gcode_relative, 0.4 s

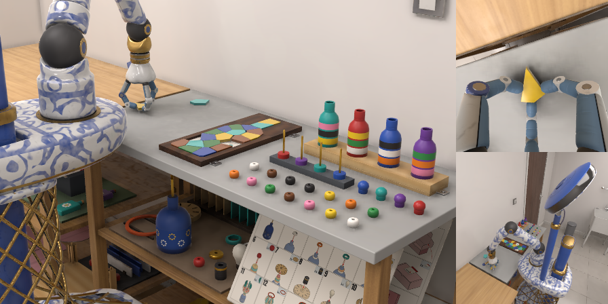R 438 204 8, 0 0 -100, 69 -73 0, 32, tips 0 -24 132, 21 12 132, -21 11 132. Base. Camera -849 -1551 708, 64 68 -36, 73 -69 0

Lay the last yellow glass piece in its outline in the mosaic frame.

G91 G1 X-0.1 Y0.2 Z7.2 A0.0 B0.0 C0.0 S16.8
